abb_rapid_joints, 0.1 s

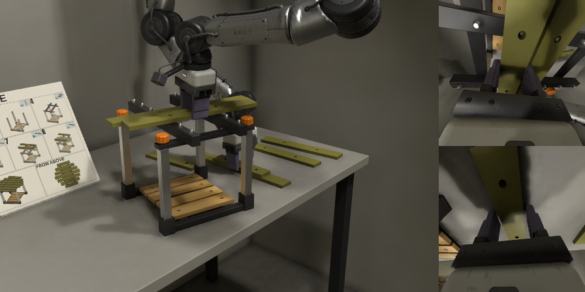R joints 7 2 -105 61 8 -58 14, 33 40 765, 0 0 -100, -100 4 0, 51. L joints 30 38 -80 113 40 -76 -123, 297 118 998, -4 -12 -99, -27 -95 13, 41. Torso joints 652. Base. Camera 1087 901 1317, -70 -63 -35, -66 75 -1
T_ROB_R: MoveAbsJ [7.2,1.9,-105.2,61.5,7.6,-57.8,13.7], vmax, fine, tool0;
T_ROB_R: g_MoveTo 50.7;
T_ROB_L: MoveAbsJ [29.7,38.0,-79.8,112.9,40.3,-76.1,-122.6], vmax, fine, tool0;
T_ROB_L: g_MoveTo 41.4;
Set_torso [652.1];
Set_base [0.0,0.0,0.0];

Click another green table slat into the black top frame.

T_ROB_R: MoveAbsJ [7.2,1.8,-105.2,61.4,7.6,-57.7,13.7], vmax, fine, tool0;
T_ROB_R: g_MoveTo 32.0;
T_ROB_L: MoveAbsJ [29.5,38.1,-79.8,112.8,40.4,-75.7,-122.7], vmax, fine, tool0;
T_ROB_L: g_MoveTo 56.4;
Set_base [0.2,-0.1,0.0];
